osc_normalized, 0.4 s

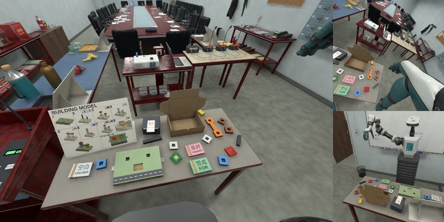R 328 -446 612, 0 11 -99, 98 -18 -2, 96, tips 15 -12 123, 21 106 124, 4 106 125, -13 107 122, -28 104 102. Base. Head -9 43. Camera 73 -15 736, 72 -11 -69, -15 -99 0

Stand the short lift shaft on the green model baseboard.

[0.361, -0.446, -0.450, 0.335, 0.077, -0.700, -1.00, 0.000, 0.000, 0.000, 0.000, 0.000, 0.000, 0.000, 0.000, 0.000, 0.000, 0.000, 0.000, 0.000, 0.000, 0.000, 0.000, 0.000, 0.000, 0.000, 0.000]
